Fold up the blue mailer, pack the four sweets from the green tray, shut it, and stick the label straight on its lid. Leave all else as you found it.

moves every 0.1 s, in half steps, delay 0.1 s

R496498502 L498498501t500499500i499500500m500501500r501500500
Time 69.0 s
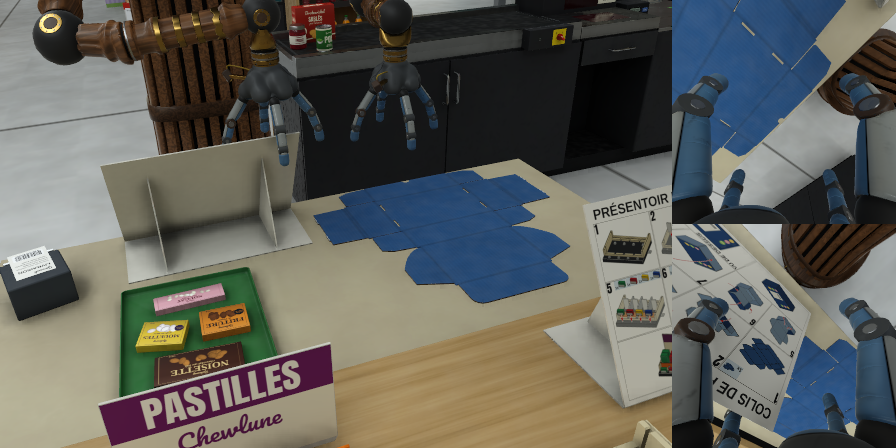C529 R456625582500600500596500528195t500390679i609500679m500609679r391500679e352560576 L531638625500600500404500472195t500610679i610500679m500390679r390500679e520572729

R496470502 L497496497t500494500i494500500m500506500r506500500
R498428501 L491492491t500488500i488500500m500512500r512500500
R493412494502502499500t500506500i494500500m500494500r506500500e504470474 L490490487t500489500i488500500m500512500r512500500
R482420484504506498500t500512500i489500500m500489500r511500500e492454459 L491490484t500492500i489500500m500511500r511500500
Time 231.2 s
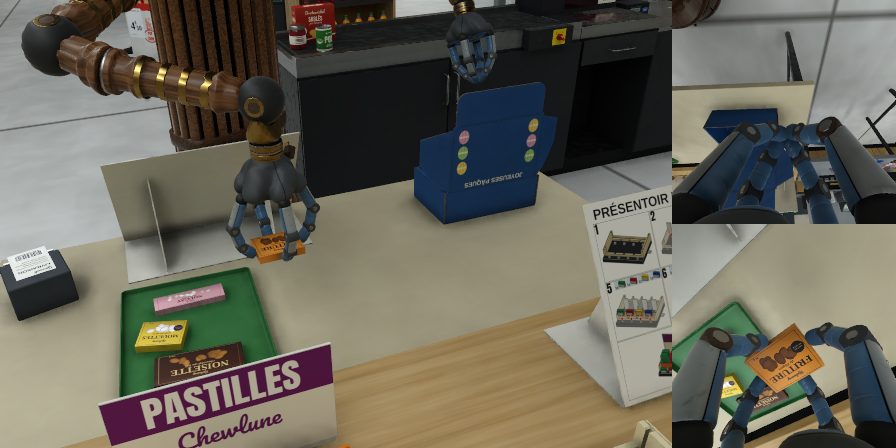C529 R464647506500600500548500412071t500456678i553500678m500546678r448500678e364556538 L595622678516590459550528582007t500516676i509503675m501490675r491502675e563528805

R579476563502488499500e563496484 Li502500501m499498501
R577478564502486499500e566494485 Lt500494496i492500494m499508494r508500494
R573480568500486500500e565498488 Lt500481489i474499481m500526481r526499481
R565484571500486500500e562502491 Lt500472480i462500466m500538466r538499466
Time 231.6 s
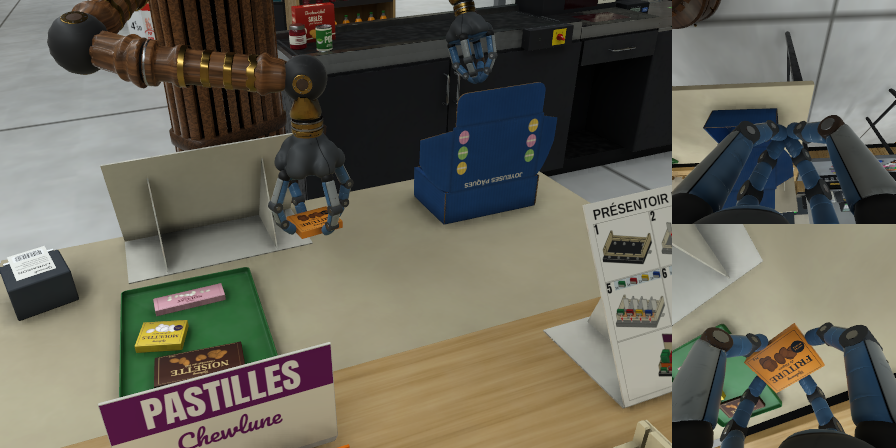C529 R482642520500600500557500418071t500456678i553500678m500546678r448500678e378555534 L595622678516590459550528582008t500517675i509503675m499490675r491503675e563528805

R560486574502486499500e559504495 Lt500480487i471500477m500530477r529499477
R555490578502486499500e556502497 Lt500487491i479499484m500521484r521500484
R548492581499488498500e552504498 Lt500493495i487499491m500513491r513500491
R543496584499488498500e553506500 Lt500498499i495498497m501505497r505500497
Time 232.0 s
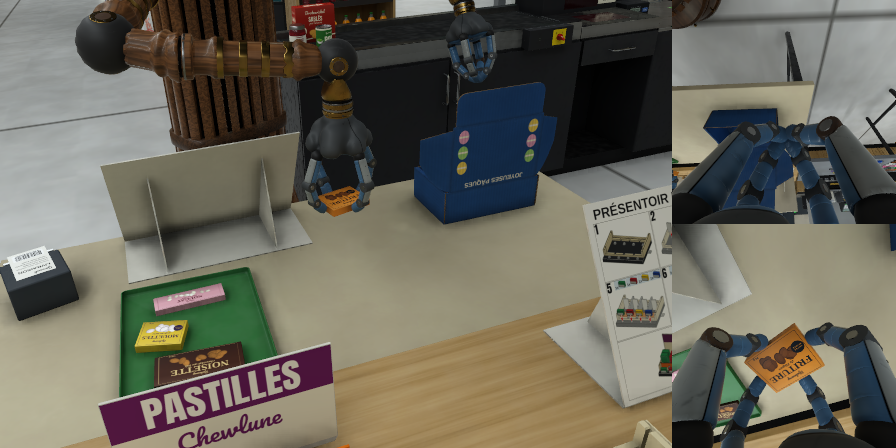C529 R494640535499600500564500423071t500456678i553500678m500546678r448500678e390555533 L595622678516590459550528582004t500515675i507503674m500491674r492503674e563528805

R537498586502486499500e554508502 Lt500504502i504499502m501496502r496501502
R531500591502486499500e548512504 Li504499502m501496502r496501502
R523502595502488499500e547516507 Lt500503501i503499502
R519506599502488499500e547514507 Lt500494497i492499496m500508496r509500496
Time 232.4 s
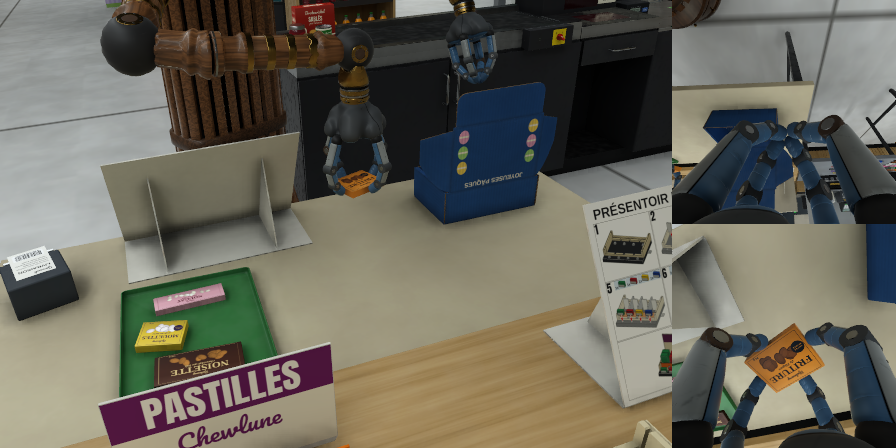C529 R504640557500600500572500431071t500456678i553500678m500546678r448500678e401557533 L595622678516590459550528582013t500519677i511503676m500487676r489504676e563528805

R513510602502486499500 Lt500481489i474499482m500526482r526499482
R511510601500486500500 Lt500471480i462499466m500539467r538499467
R513510600500488500500 Lt500479486i471499476m501529476r529499476
R521510594502488499500e563516517 Lt500486491i479499484m501521484r522499484
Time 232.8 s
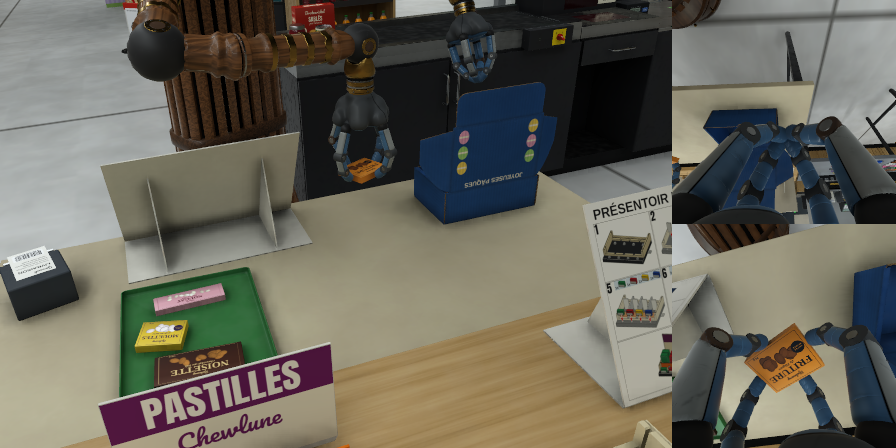C529 R507642579500600499579500439071t500456678i553500678m500546678r448500678e412560535 L595622678516590459550528582003t500515675i507503674m499492674r493503674e563528805

R527512584502488499500e566512518 Lt500493495i487500491m500513491r514498491
R535510572502490499500e570514523 Lt500498499i495500497m500505497r505498497
R542510564502492499500e572514527 Lt500504502i504501502m500496502r496498502
R553508553502492499500 Lt500504502i504501502m500496502r496498502
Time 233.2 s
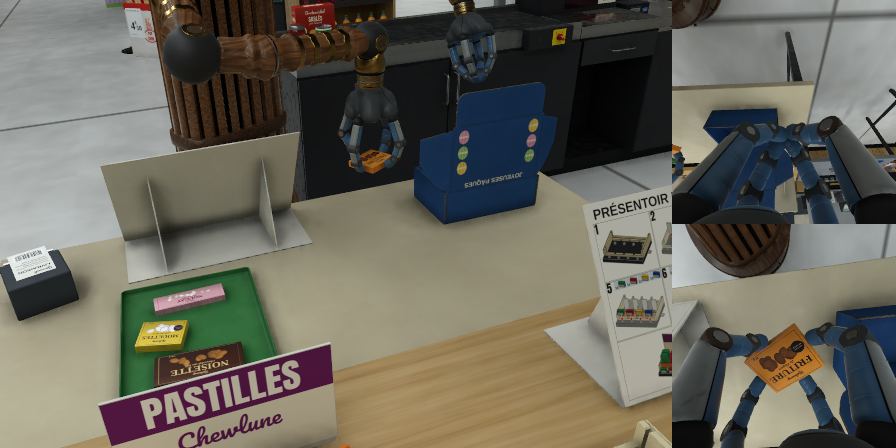C529 R515645597500600500584500445071t500456678i553500678m500546678r448500678e426564539 L595622678516590459550528582007t500517675i508503675m499490675r492503675e563528805

R561510542500492500500m498488497r513500497 Lt500503501
R571510531499494498500 Lt500494497i491500495m500508495r508499495
R580508521501494497500e573498535 Lt500480488i473499481m500527481r526499481
R588506510e574492537 Lt500471480i461499467m500539466r538499467
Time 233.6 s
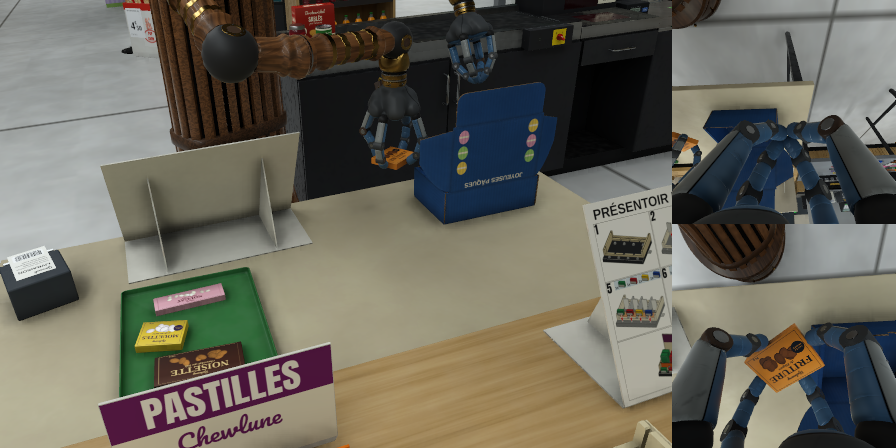C529 R530647606499600500586501450071t500456678i553500678m500547678r448500678e442566547 L595622678516590459550528582008t500517676i508503675m500489675r491502675e563528804

R595506501499496498500 Lt500480486i470499476m500530476r529499477
R598508497 Lt500487491i478499484m500521484r521499484
R601508496500498496500 Lt500493495i486498491m500513491r513500491
R603506495500496496500e574490556 Lt500499499i495498497m499505497r505500497
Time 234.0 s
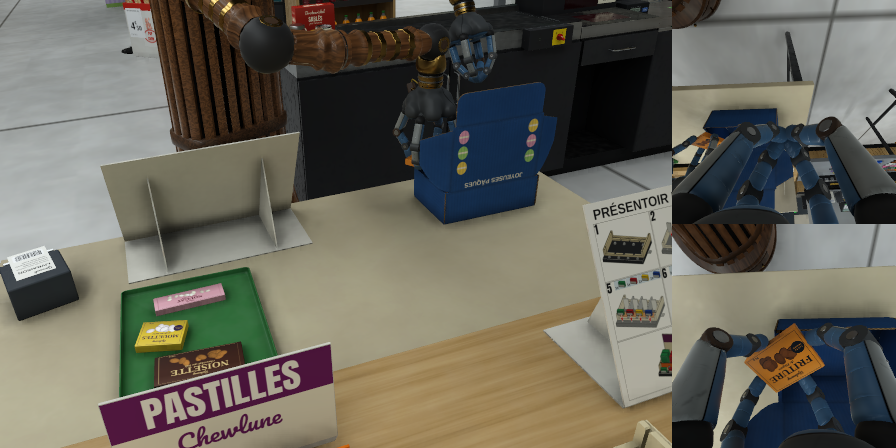C529 R552650606498600501588502452071t500456678i553500678m499547679r448500678e459565556 L595622678516590459550528582005t500515675i507503674m500491674r492502674e563528804

R602506493e580484565 Lt500504502i503498502m499496502r496500502
R592516493498498496500 Lt500504501i504499502r496500502
R575532496498498496500 Lt500503501
R551554496 Lt500494497i492499495m500509495r508500495
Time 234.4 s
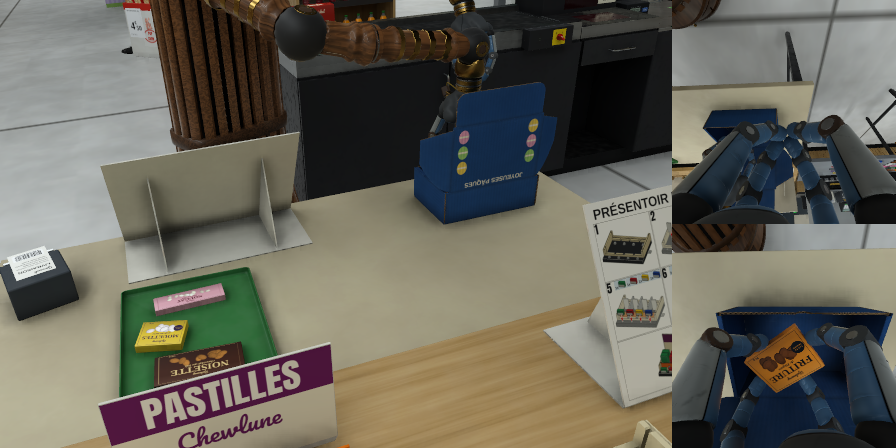C529 R574653606498600501589502454071t500456678i553500678m499547679r448500678e476563570 L595622678516590459550528582013t500519676i510502676m499487676r489503676e563528804

R526576495 Lt500481489i474499481m500527481r526499482
R506580495i488499497m500487496r513501497e514534540 Lt500471481i462499467m500539467r538499468
R498570496e508528532 Lt500476484i467499472m500533472r533499472
R497552497 Lt500483489i475499480m500525480r526500480
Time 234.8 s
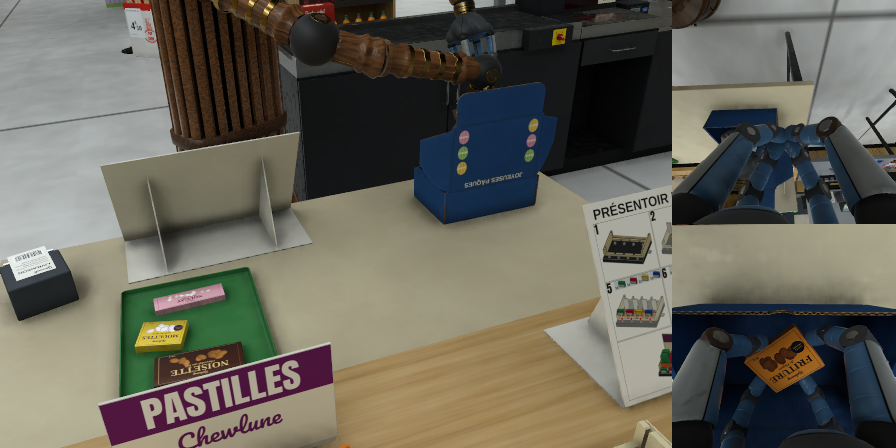C529 R580669605499600501589502455071t500456678i553500678m500547679r448500678e482569582 L595622678516590459550528582003t500514674i507502674m499491674r493503674e563528804

R495536498t500508497m499488496 Lt500489493i482500487m501518487r518500487
R496516500t500504499i494500499m499494499r506500499 Lt500495497i490501494m501510494r510501494
R496504500t500499500i500501500m499500500r499500500 Lt500501500i499501499m501502499r502500499
Ri501500500m500501500 Lt500504502i504501503m501496503r496500503
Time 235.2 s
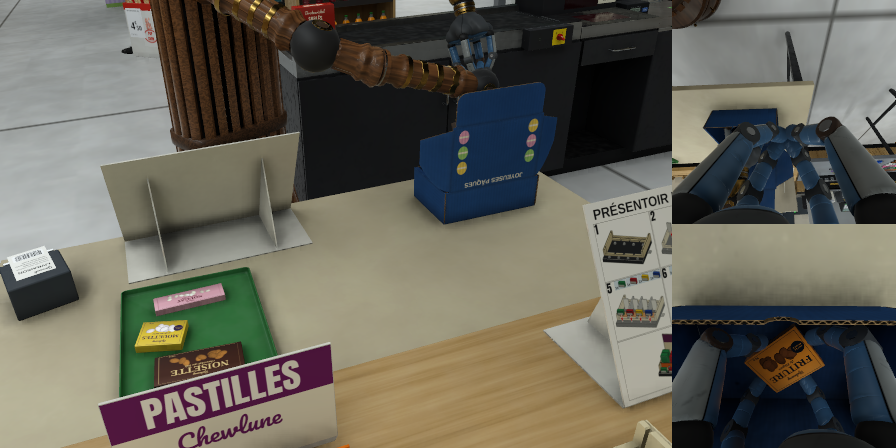C529 R580676605500600500589500454071t500456679i554500678m500547679r447500679e482573585 L595622678516590459550528582006t500515675i508502675m499490674r492503674e563528805

Rt500499500i502500500m500502500r499500500 Lt500503501i504501502m500497502
R497500499t500498500i502500500m500502500r498500500
Rt500497500i503500500m500504500r496500500 Lt500493497i491500495m500510495r509499495
Rt500487500i509500500m500512500r489500500 Lt500481489i473499481m500528481r527499481
Rt500487500i513500500m500516500r486500500 Lt500472481i461499466m500539466r539499466
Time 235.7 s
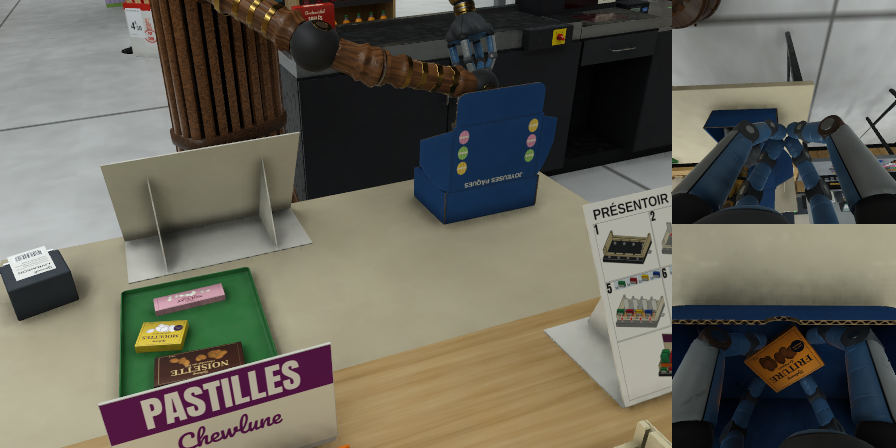C529 R580676605500600500589500454076t500453679i556500679m500549678r445500678e482573585 L595622678516590459550528582010t500518676i510503676m500488676r490503676e563528804

Ri513500500m500515500r486500500 Lt500480486i470499475m500530475r530499475
Ri510500500m500511500r489500500 Lt500486491i478499484m500522484r522499484
Ri506500500m500507500 Lt500492495i486498491m501514491r514500491
Lt500498498i494499496m501506496r505500496
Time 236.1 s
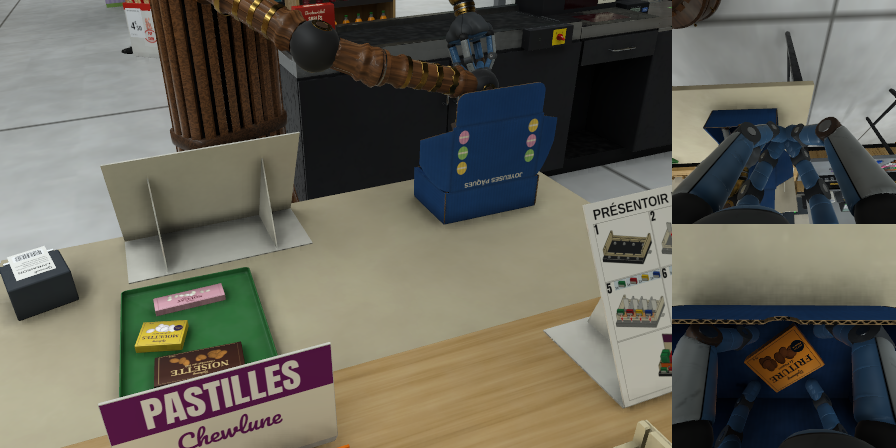C529 R580676605500600500589500454105t500440679i569500678m500564678r431500678e482573585 L595622678516590459550528582003t500514675i507503675m500491674r492503675e563528804

R496498500m500501500r499500500 Lt500504501i503499501m501497501r497500501
Ri500500501m500499501r501500501 Lt500504501i503499501m500497501r497501501
Ri497500500m500498501r503500501 Li502499501
Ri495500500m500496501r504500501 Lt500494497i492499495m500509495r509500495
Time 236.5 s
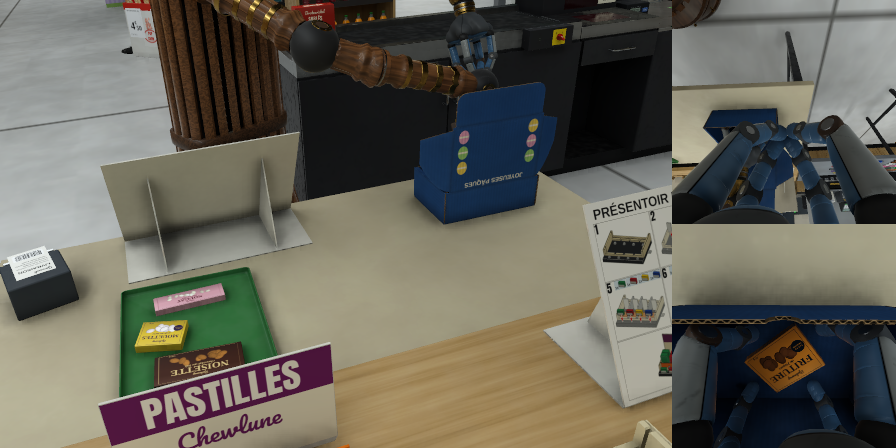C529 R580676605500600500589500454108t500440679i572500679m500567678r429500678e482573585 L595622678516590459550528582011t500519676i510503676m500488676r490503676e563528804

Ri495500500m500495500r505500500 Lt500481490i474499482m500527482r526499482
Ri495500500m499495500r505500500 Lt500471481i462499467m501539467r538499467
Ri495500500m499495500r505500500 Lt500479486i470499476m501530476r530499476
Ri495500500m500496500 Lt500486491i479500484m500522484r522499484
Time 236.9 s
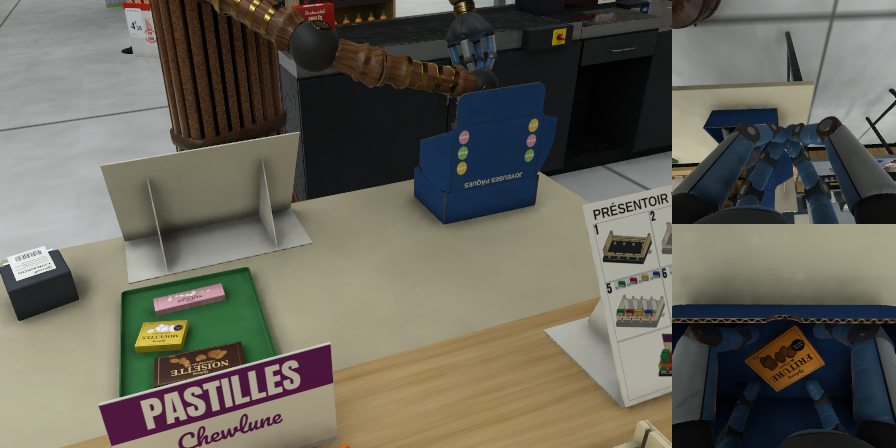C529 R580676605500600500589500454104t500440679i566500679m500563679r433500679e482573585 L595622678516590459550528582003t500514675i507503674m500491674r493503674e563528804

Ri495500500m500496500 Lt500492495i487500491m500514491r514498491
Rr503500500 Lt500498499i495500497m500505497r505498497
Rm500497500 Lt500504502i503501502m501497502r497498502
Lt500504501i504501502m501497501r496499502
Lm501498501
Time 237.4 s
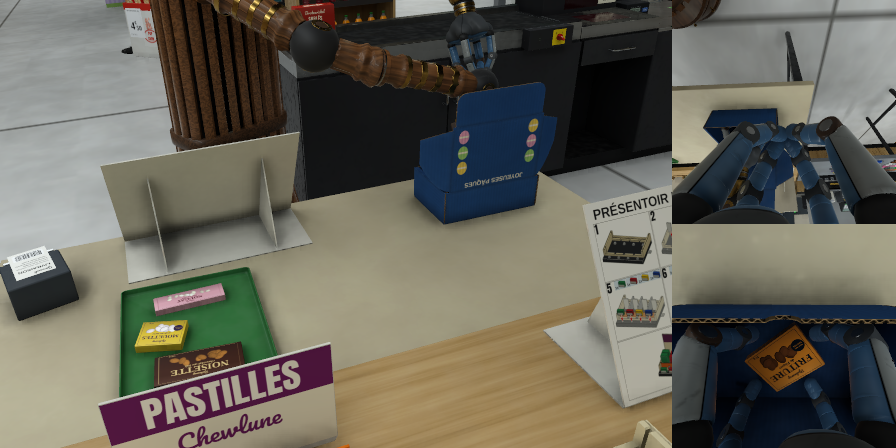C529 R580676605500600500589500454101t500440679i561500679m500560679r435500679e482573585 L595622678516590459550528582008t500517676i509503675m500489676r491503675e563528804

Rr501500499 Lt500496498i495500497m500505497r504499497
Lt500483491i476499484m500523484r523499484
Rm500499500r499500500 Lt500473482i462498469m500537469r536499469
R496488502r500500501 Lt500478485i467499474m500531474r531499475
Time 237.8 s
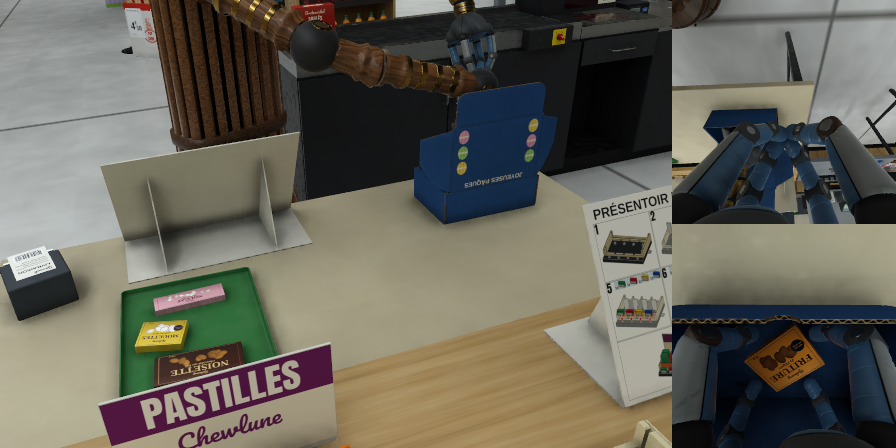C529 R580676605500600500589500454100t500440679i561500679m500560679r437500678e482573585 L595622678516590459550528582005t500515675i508503674m501490674r492502674e563528804

R496448502r501500500 Lt500485490i476498482m499523482r523499483
R496410502m500501500r503500500e500458471 Lt500491494i484498489m499515489r515500490
R487402500r503500500e496454462 Lt500497498i492498496m499507496r506500496
R472412502t500503500i497500500m500497500r503500500e486464460 Lt500503501i501497501m498498501r498501501
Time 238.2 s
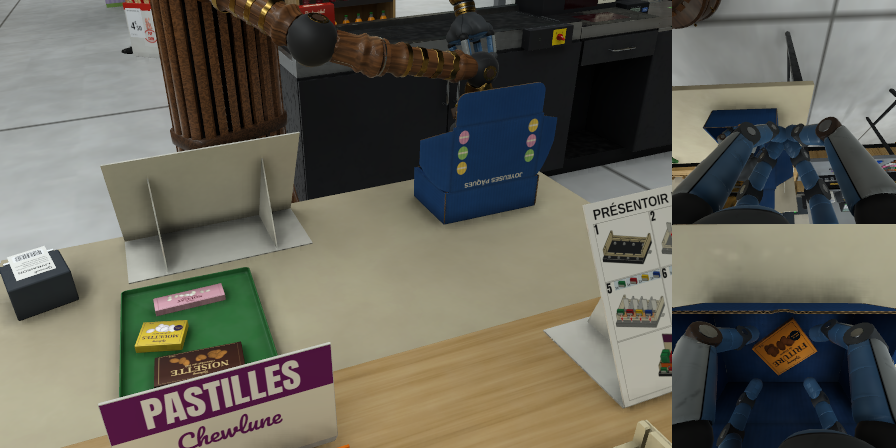C529 R579664605501600500589500454100t500440679i561500679m500559679r438500679e481568580 L595622678516590459550528582005t500515675i508502675m501490674r492502674e563528805

R450434501501498502500t500504500i495500500r505500500e469478452 Lt500504502i503498502m498497502r496501502
R428454502t500501500i498500500r502500500e458488447
R409472502t500505499i493500499m500493498r508500499e443500442
R396484503t500501500i499500500m500499500r502500500e434506442 Lt500487493i482499488m500519488r518499489
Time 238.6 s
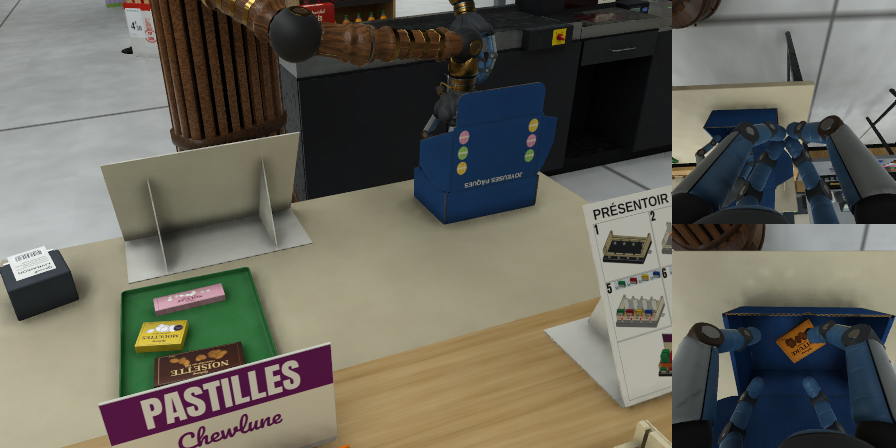C529 R567651606501600500589499455094t500442679i558500679m500557679r441500679e473563567 L595622678516590459550528582013t500519677i510501677m499486677r489503676e563528805

R392490503501498502500t500503499i496500499m500496499r504500499e434506447 Lt500475484i466499473m501535473r534499474
R392490503t500499501i501500501m500503501r499500501 Lt500473480i462499466m501539466r538499467
R393488502r499500500 Lt500480486i470499475m501531475r530499476
R394490500 Lt500486491i478500483m500523483r522498483
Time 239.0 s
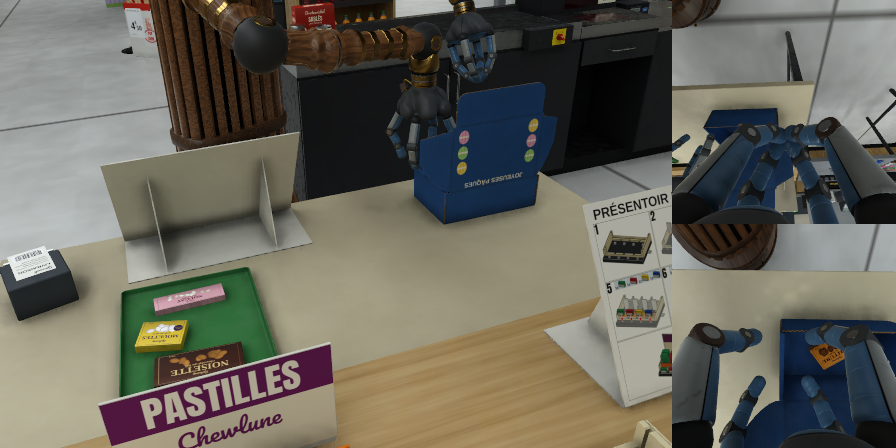C529 R544648606501600500590499456090t500444679i555500679m500554679r444500679e456564554 L595622678516590459550528582003t500514674i506501674m498491674r492503674e563528805

R404488491i501500500e435498464 Lt500492495i485500490m501515490r515498490
R412488481501498502500e436492466 Lt500498498i494500496m501507496r506498496
R421488470501496502500e435492468 Lt500504501i502501501m501498501r498499501
R427490461e436490470 Lt500504502i504501502m502497502r497499502
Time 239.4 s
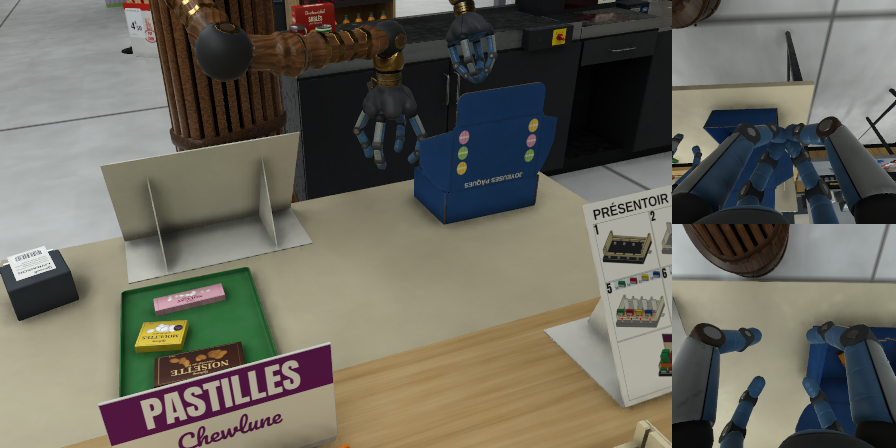C529 R526646604501600500590499457093t500444679i556500679m500556679r444500679e440564545 L595622678516590459550528582006t500515675i507501675m498490675r491503675e563528805

R439488449500498504500
R448488438499496503500 Lt500494497i492500495m501509494r507499495
R456488428501496502500 Lt500481489i474499482m500527481r525499482
R463488420501496502500e440476479 Lt500472480i462499466m500539466r537499467
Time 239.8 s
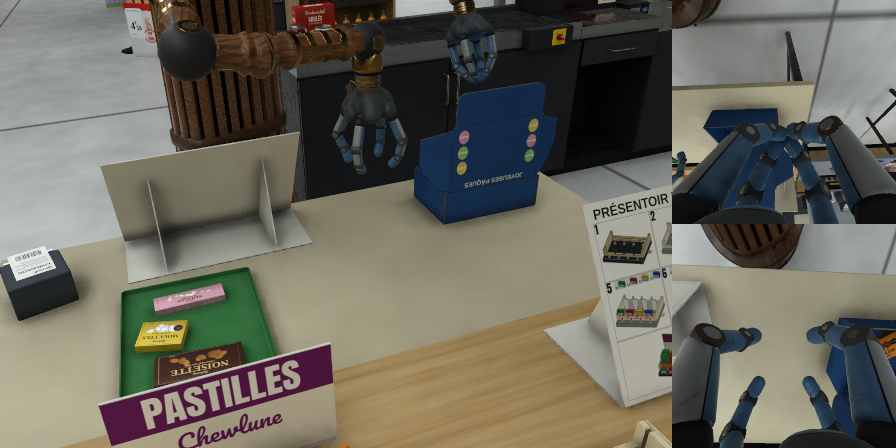C529 R511644592501600500591499460093t500444679i556500679m500556679r444500679e424562538 L595622678516590459550528582008t500516676i508502675m500489675r491502675e563528805

R474486409501496502500e447468480 Lt500480486i471500476m500530476r529499477
R481486401500496500500 Lt500486491i478500484m499522484r521499485
R482488398500496500500 Lt500493495i487500491m499514491r513500492
R480488399498494501500 Lt500498499i495499497m499505497r505500498
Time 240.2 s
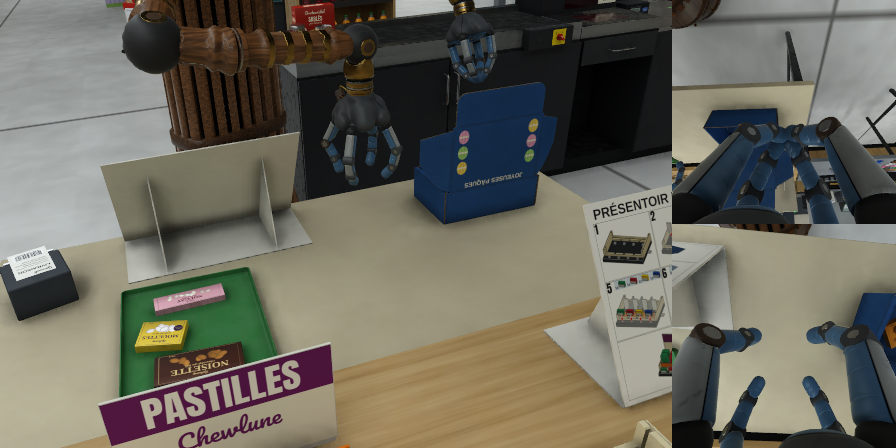C529 R506641571500600500593500463093t500444679i556500679m500556679r444500679e411556534 L595622678516590459550528582004t500515675i507502674m499491674r492503674e563528805

R475490402498494501500e461478491 Lt500504502i504499502m499497502r496500502
R471492408500494500500e459478492 Lm498497502r496500502
R464494411499494498500e455480494
R456496414497494499500 Lt500494496i491499495m499508494r508500495
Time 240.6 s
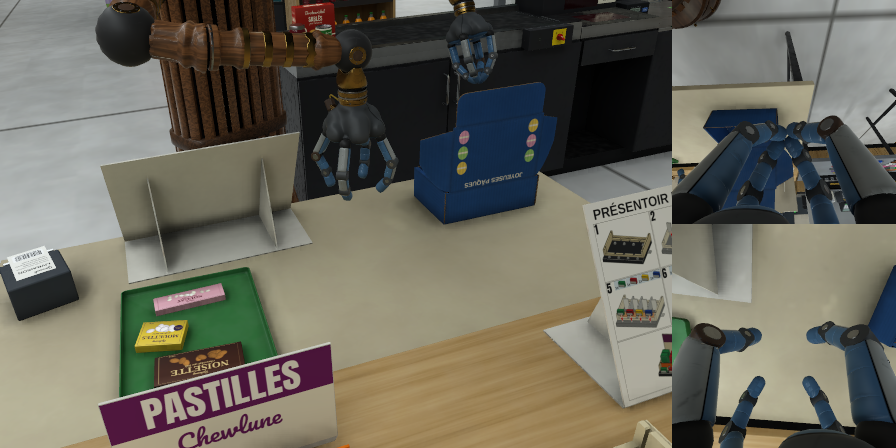C529 R501639549500600501595500467093t500444679i556500679m500556679r444500679e400552532 L595622678516590459550528582012t500519677i510502676m498487677r488503676e563528805

R450500419498494501500 Lt500481489i474499482m500526481r526499482
R445502424500492500500 Lt500472481i462499467m500539466r538499467
R440506426500492500500e448490502 Lt500480487i471499477m501530477r529499477
R434508431498492501500e444488503 Lt500487491i479500484m501522484r522500484
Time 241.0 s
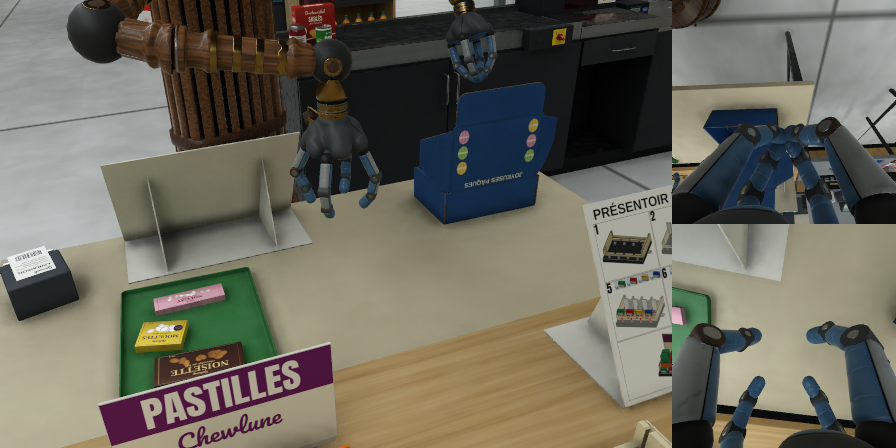C529 R490640532500600501596500473093t500444679i556500679m500556679r444500679e389550532 L595622678516590459550528582003t500514674i506501674m497491674r492503674e562528805

R426510435498490501500e442494507 Lt500493495i487501491m502513491r514500491
R420512440500490500500e441498510 Lt500499499i495501497m502505497r505500497
R415514444500490500500e435494512 Lt500504502i504501502m502496502r497499502
R412516446500490500500 Li504501502r496499502
